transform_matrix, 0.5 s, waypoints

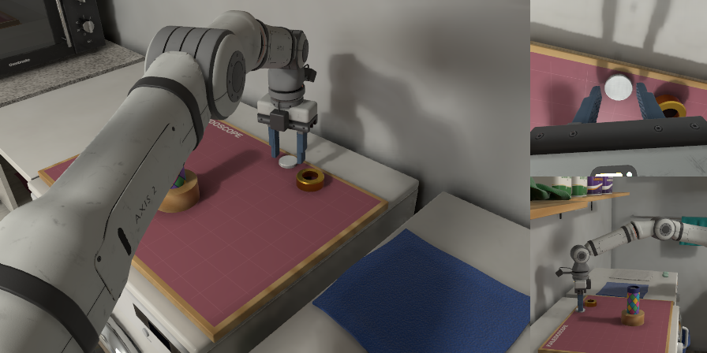R 709 374 42, 0 -1 -100, 34 -94 1, 48. Base. Camera 115 -247 574, 54 63 -56, 74 -67 -4
matrix: 0.940 0.341 0.004 0.709 0.342 -0.940 -0.008 0.374 0.001 0.009 -1.000 0.042; gripper: 0.048
base: 0.000 0.000 0.000

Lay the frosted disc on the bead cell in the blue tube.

matrix: 0.940 0.341 0.006 0.710 0.341 -0.940 -0.008 0.374 0.003 0.009 -1.000 0.035; gripper: 0.035
